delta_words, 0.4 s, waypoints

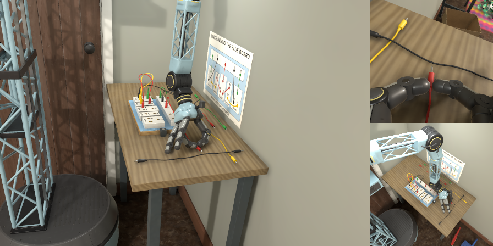R 97 605 1027, 32 70 -64, -82 -14 -56, 3, tips 0 -15 158, 30 112 167, 0 11 160, -30 117 164. Camera 616, 4 44 90, 100 -8 0

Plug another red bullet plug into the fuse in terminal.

R up 4 tipaway 0 close 3t500516490i500488507m500476483r500491506
